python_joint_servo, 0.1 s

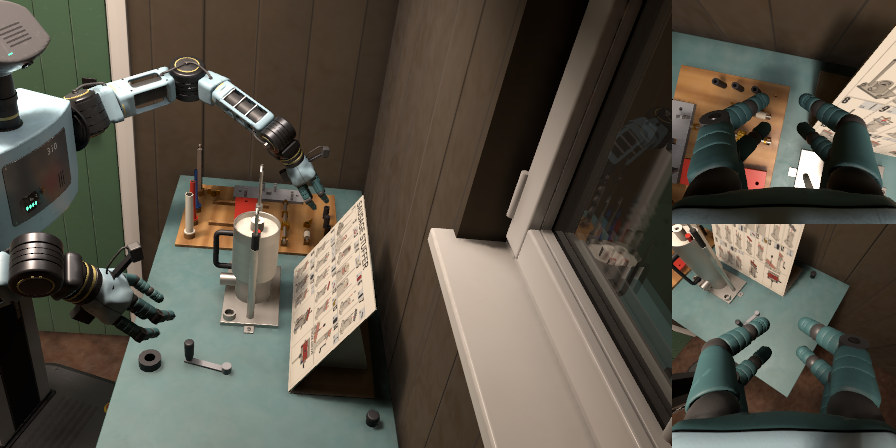R joints 84 74 -57 98 -70 75 -114, 534 -290 1147, 46 54 -71, 76 -64 0, 28, tips 19 -22 131, 19 22 131, -19 22 131, -19 -23 131. L joints 111 59 -118 87 -108 64 -27, 619 416 982, 47 27 -84, 48 -88 -2, 30, tips 19 23 131, 19 -23 131, -19 -23 131, -19 23 131. Torso joints 676. Base. Camera 918 -950 1870, -14 81 -57, 96 26 13
right.servo_j([1.458, 1.287, -0.998, 1.706, -1.217, 1.316, -1.989])
right.gripper.move(0.028)
right.move_thumb(0.019, -0.022, 0.131)
right.move_index(0.019, 0.022, 0.131)
right.move_middle(-0.019, 0.022, 0.131)
right.move_ring(-0.019, -0.023, 0.131)
left.servo_j([1.935, 1.024, -2.053, 1.519, -1.892, 1.118, -0.478])
left.gripper.move(0.030)
left.move_thumb(0.019, 0.023, 0.131)
left.move_index(0.019, -0.023, 0.131)
left.move_middle(-0.019, -0.023, 0.131)
left.move_ring(-0.019, 0.023, 0.131)
torso.move(0.676)
base.move(0.000, 0.000, 0.000)

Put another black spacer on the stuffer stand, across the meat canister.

right.servo_j([1.458, 1.287, -0.999, 1.706, -1.218, 1.316, -1.989])
right.gripper.move(0.029)
right.move_middle(-0.019, 0.023, 0.131)
left.servo_j([1.801, 1.077, -2.113, 1.477, -2.137, 0.904, -0.314])
left.gripper.move(0.029)
left.move_thumb(0.019, 0.022, 0.131)
